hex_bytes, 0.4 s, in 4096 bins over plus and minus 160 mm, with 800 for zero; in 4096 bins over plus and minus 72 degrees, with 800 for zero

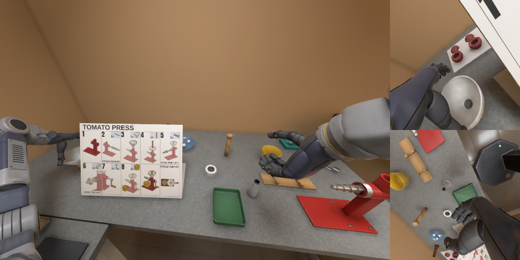R 201 218 259, -26 35 90, 11 94 -33, 42, tips 15 18 124, 21 76 125, 4 75 126, -12 76 122, -28 78 109. L -566 424 465, 1 100 4, -7 4 -100, 96, tips 15 32 111, 21 -124 112, 4 -125 113, -13 -124 110, -29 -120 89. Base. Camera 527, 0 54 84, 100 0 0

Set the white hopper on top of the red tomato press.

8008008008008008008F68008008008008008008008008008008008008008008007FE8028A78008008000008017E28117FE81F819800815806800800800800800800800800800
